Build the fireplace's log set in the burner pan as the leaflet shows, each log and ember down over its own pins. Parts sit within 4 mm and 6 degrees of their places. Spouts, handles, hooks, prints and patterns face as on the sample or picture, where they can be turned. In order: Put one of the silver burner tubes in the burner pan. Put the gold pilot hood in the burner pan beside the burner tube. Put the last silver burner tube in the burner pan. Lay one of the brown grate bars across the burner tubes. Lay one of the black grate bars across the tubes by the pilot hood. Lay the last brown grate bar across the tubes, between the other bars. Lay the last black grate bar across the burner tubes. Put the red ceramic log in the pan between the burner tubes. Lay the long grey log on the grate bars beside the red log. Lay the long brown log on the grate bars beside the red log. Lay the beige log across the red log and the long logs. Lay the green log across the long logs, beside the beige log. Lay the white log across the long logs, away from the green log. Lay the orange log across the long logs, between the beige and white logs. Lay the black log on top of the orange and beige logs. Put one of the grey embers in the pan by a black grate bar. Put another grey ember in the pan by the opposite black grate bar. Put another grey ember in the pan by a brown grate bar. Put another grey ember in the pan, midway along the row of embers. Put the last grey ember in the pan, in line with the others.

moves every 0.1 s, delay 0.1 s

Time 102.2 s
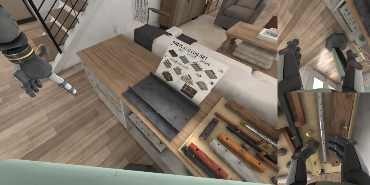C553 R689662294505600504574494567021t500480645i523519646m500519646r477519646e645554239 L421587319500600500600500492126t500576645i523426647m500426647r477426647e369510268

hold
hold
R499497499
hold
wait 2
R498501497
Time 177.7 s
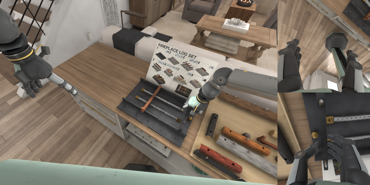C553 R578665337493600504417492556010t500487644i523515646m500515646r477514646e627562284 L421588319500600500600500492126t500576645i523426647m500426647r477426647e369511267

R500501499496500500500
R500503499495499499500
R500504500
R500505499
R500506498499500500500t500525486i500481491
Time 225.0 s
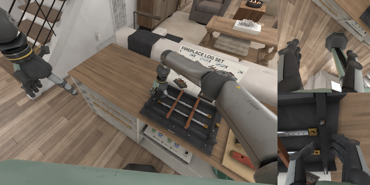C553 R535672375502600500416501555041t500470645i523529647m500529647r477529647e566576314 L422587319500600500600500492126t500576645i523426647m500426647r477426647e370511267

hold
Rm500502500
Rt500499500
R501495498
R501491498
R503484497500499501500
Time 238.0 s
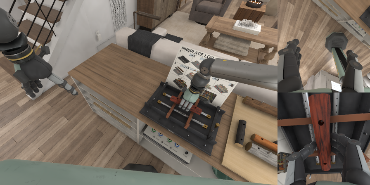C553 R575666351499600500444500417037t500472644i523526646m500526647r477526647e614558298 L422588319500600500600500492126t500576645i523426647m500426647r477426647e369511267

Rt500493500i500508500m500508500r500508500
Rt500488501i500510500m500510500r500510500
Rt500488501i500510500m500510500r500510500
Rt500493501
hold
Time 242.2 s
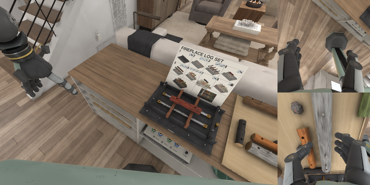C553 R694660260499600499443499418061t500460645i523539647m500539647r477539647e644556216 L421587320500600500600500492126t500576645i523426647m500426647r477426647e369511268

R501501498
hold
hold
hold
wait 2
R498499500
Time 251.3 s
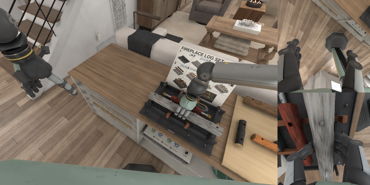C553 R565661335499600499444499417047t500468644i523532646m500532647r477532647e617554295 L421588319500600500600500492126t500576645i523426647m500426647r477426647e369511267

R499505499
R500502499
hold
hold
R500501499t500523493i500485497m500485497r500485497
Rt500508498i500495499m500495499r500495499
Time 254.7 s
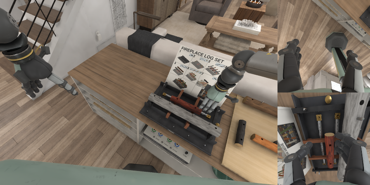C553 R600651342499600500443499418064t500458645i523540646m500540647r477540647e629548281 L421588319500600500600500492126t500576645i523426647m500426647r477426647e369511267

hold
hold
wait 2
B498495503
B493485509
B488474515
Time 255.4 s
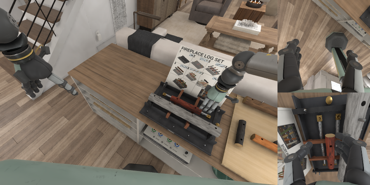C553 R600651341500600500444500417064t500458645i523540646m500540647r477540647e631548280 L422588319500600500600500492126t500576645i523426647m500426647r477426647e371511266

B484464520
B481456524
B478448528
B476443532
B475440534
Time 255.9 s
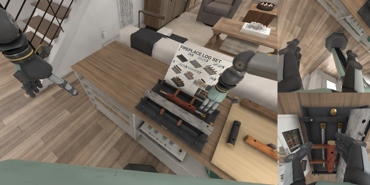C553 R600651342500600500443500418064t500458645i523540646m500540647r477540647e632548281 L422588319500600500600500492126t500576645i523426647m500426647r477426647e372511264

B475440534
B475440534
B476443533
B477448530
B481456525
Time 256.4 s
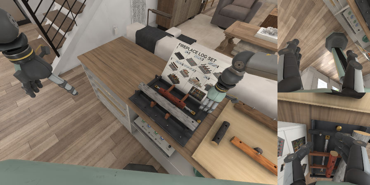C553 R599651342499600500444500417064t500458645i523540646m500540647r477540647e629548282 L421588319500600500600500492126t500576645i523426647m500426647r477426647e368511268

B484463521
B488472516
B492483510
hold
hold
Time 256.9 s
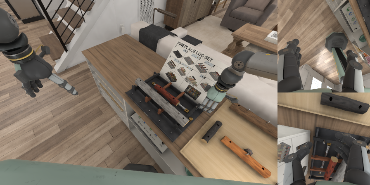C553 R599651342499600500444499417064t500458645i523540646m500540647r477540647e628548282 L421588320500600500600500492126t500576645i523426647m500426647r477426647e368511268

hold
hold
hold
hold
R505500497t500502500i500499500m500499500r500499500
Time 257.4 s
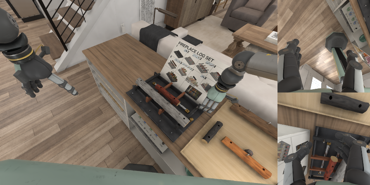C553 R600651342500600500443500418064t500458645i523540646m500540647r477540647e629548281 L421588319500600500600500492126t500576645i523426647m500426647r477426647e369511267

R509500496500501500500t500506499i500497500m500497500r500497500
R518502494501502499500t500502500i500499500m500499500r500499500
R528504491501502499500t500499500
R539506487501503499500t500498500
R547507484502504499500
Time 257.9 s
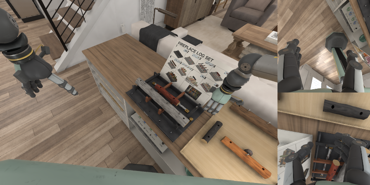C553 R612653338501600501441501419061t500460645i523538646m500539647r477539647e634549274 L422588319500600500600500492126t500576645i523426647m500426647r477426647e369511267

R551508483502504499500
R551508483501504499500
R553508483501505498500e509502480
R553506483502505498500e509501480
R552502483502504499500e507501481
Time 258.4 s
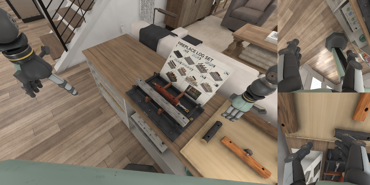C553 R640657329503600503434505425062t500460645i523538646m500539647r477539647e640551261 L421588319500600500600500492126t500576645i523426647m500426647r477426647e369511267

R553501482502504498500
R552499483502504498500
R553498482501505498500
R552497483501505498500
R552497483501504498500
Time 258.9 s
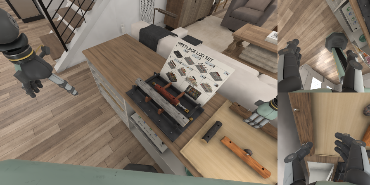C553 R667658321505600505429508430062t500460645i523538646m500539647r477539647e643553254 L421588319500600500600500492126t500576645i523426647m500426647r477426647e369511268

R549500483501504498500
R545502485502504498500
R536504488501503498500
R526505491501502499500
R516505494
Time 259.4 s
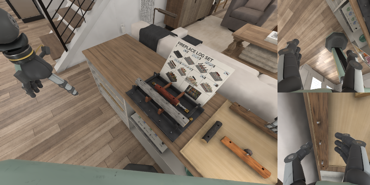C553 R692660314508599507425511435062t500460645i523538646m500539647r477539647e642556256 L421588319500600500600500492126t500576645i523426647m500426647r477426647e369511268

R507504496500501499500
R501502499
hold
hold
hold
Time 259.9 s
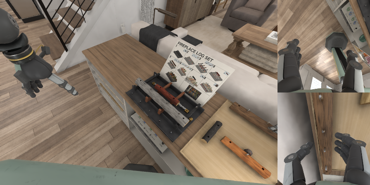C553 R694661313509599507424511436062t500460645i523538646m500539647r477539647e641557258 L421588319500600500600500492126t500576645i523426647m500426647r477426647e369511268

hold
hold
R498498500
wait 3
R498503499
R497508499
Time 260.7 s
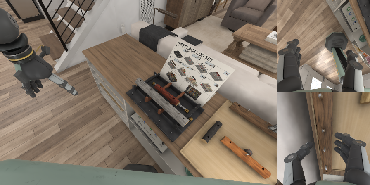C553 R693662313509599507424511436062t500460645i523538646m500539647r477539647e641557258 L421588319500600500600500492126t500576645i523426647m500426647r477426647e369511268

R498515500
R499519500
R499519500
R500516500
R500511500
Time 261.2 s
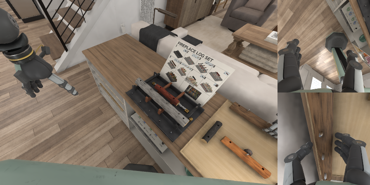C553 R693671313509599507424511436062t500460645i523538646m500539647r477539647e639562262 L421588319500600500600500492126t500576645i523426647m500426647r477426647e369511268

R499505500
R499501499
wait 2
Rt500502500i500498500m500498500r500498500
Rt500505500i500495500m500495500r500495500
Rt500509500i500491500m500491500r500491500
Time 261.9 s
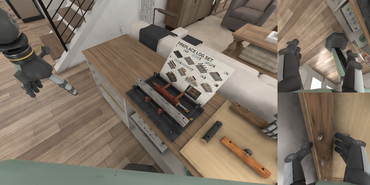C553 R693673314509599507424511436059t500461645i523537646m500537647r477537647e639564263 L421588319500600500600500492126t500576645i523426647m500426647r477426647e369511268

Rt500511500i500489500m500489500r500489500
Rt500505500i500497500m500497500r500497500
Rt500511498i500495499m500496499r500496499
Rt500523493i500489497m500489497r500490497
Rt500531489i500484496m500484496r500484496
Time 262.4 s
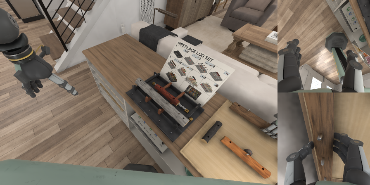C553 R693673314509599507424511436049t500466645i523533647m500533647r477533647e639564263 L421588319500600500600500492126t500576645i523426647m500426647r477426647e369511268

Rt500530489i500484496m500484496r500484496
Rt500532488i500481495m500481495r500481495
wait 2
R499494499
R499490499
R499482499
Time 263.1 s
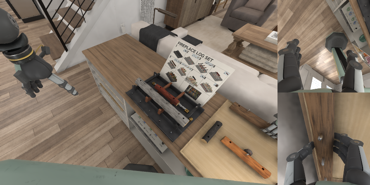C553 R693672313509599507424511436047t500467645i523532646m500532647r477532646e639563262 L421588319500600500600500492126t500576645i523426647m500426647r477426647e369511267

R497475498
R490467497
R483465496
R474467494
R466472491500501500500
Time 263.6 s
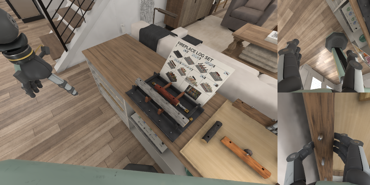C553 R688660312509599507424512436047t500467645i523532646m500532647r477532646e643554250 L421588319500600500600500492126t500576645i523426647m500426647r477426647e368511267

R458477490
R451482489
R446486488
R445490489
R446492494
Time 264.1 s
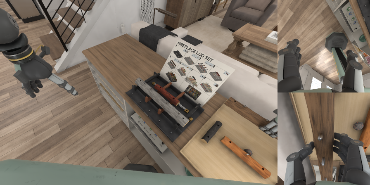C553 R664651307510599507424512437047t500467645i523532646m500532647r477532646e645553233 L421588319500600500600500492126t500576645i523426647m500426647r477426647e369511268

R446493500
R450494509
R452495517
R455495526e496494539 Le501500501
R456495533
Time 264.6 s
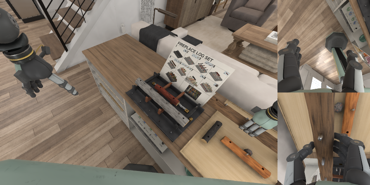C553 R637649311509599507424512437047t500467645i523532646m500532647r477532646e645552242 L421588319500600500600500492126t500576645i523426647m500426647r477426647e369511268

R459495537
R458497537
R458496539500500501500
R459496538
R459496539e474496551 Le501499501
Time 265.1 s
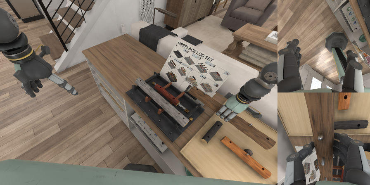C553 R615649332509599506424511437047t500467645i523532646m500532647r477532646e637550268 L421588319500600500600500492126t500576645i523426647m500426647r477426647e369511267

R459497537e471496548
R459496539e468498547
R460496538500500500500e465500544
R460496538e463501541
R459498537e459503539
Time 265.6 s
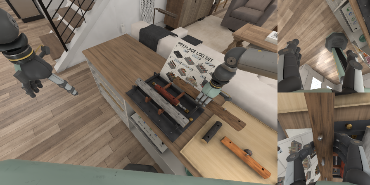C553 R592649355509599506423510437047t500467645i523532646m500532647r477532646e620550292 L421588319500600500600500492126t500576645i523426647m500426647r477426647e369511267

R459495538e455502537 Le501500501
R461497537e453502534
R462498536
R465500533
R470503527
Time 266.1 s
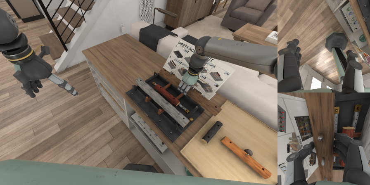C553 R571650376509599506423511436047t500467645i523532646m500532647r477532646e595552309 L421588319500600500600500492126t500576645i523426647m500426647r477426647e369511267

R476505522
R486505514
R491505508
R497504502
R500503499
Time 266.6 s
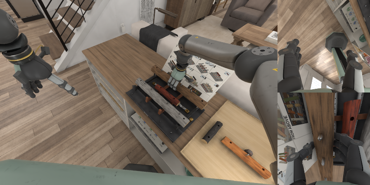C553 R563654384509599506424511436047t500467645i523532646m500532647r477532646e581556314 L422588319500600500600500492126t500576645i523426647m500426647r477426647e369511266

hold
hold
hold
hold
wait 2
R502497497
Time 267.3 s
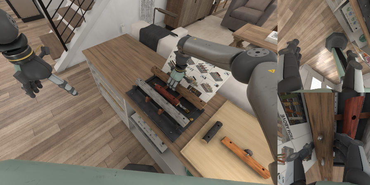C553 R563655384509599506424511436047t500467645i523532646m500532647r477532646e581557314 L422588319500600500600500492126t500576645i523426647m500426647r477426647e369511267

hold
hold
hold
R500497499
R500499499
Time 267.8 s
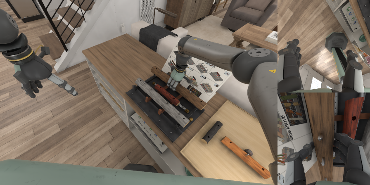C553 R563656384509599507424511437047t500467645i523532646m500532647r477532646e581557314 L421588319500600500600500492126t500576645i523426647m500426647r477426647e369511267

R499502498500501500500
R499504498
R500504499
R501505499
R500506498
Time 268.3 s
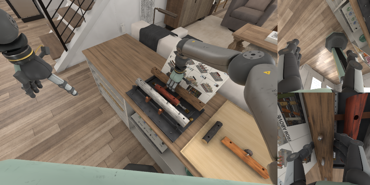C553 R563660384509599506423511437047t500467645i523532646m500532647r477532646e580559314 L422588319500600500600500492126t500576645i523426647m500426647r477426647e369511267

R501508498
R501506498501500499500
R500502498
R500498498
R501497498
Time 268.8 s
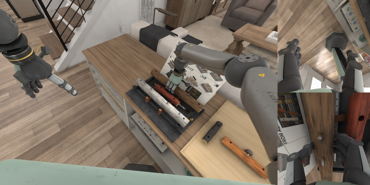C553 R563663384510599507423512437047t500467645i523532646m500532647r477532646e579561314 L422588319500600500600500492126t500576645i523426647m500426647r477426647e369511267

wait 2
R501499499t500516496i500490498m500490498r500490498
Rt500499500i500499500m500499500r500499500
R500499498i500501500m500501500r500501500
R500499498500500500500
Rt500501500i500501500m500501500r500501500
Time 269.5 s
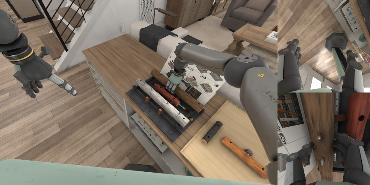C553 R563663384510599507423512437052t500465645i523534646m500534647r477534647e578562315 L422588319500600500600500492126t500576645i523426647m500426647r477426647e369511267

Rt500500499i500501500m500501500r500501500
Rt500496500i500505500m500505500r500505500
Rt500493500i500506500m500506500r500506500
R501499498t500493500
Rt500496500
Rt500499500
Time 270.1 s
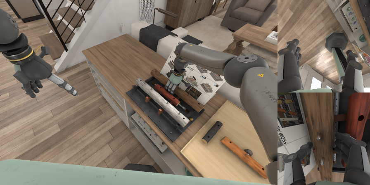C553 R563663384510599507423512437064t500458645i523540646m500540647r477540647e578562315 L422588319500600500600500492126t500576645i523426647m500426647r477426647e369511267

hold
R501497498
R501493498
R501486499
R501477499
R504471495
